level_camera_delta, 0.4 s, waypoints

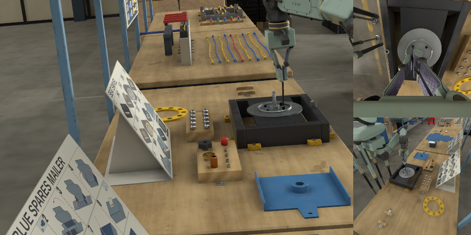R 301 429 1763, 4 100 0, -100 4 -4, 4. Base. Camera 614, -3 29 96, 100 9 0

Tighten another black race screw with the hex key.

R500504499500500500496 B500500500
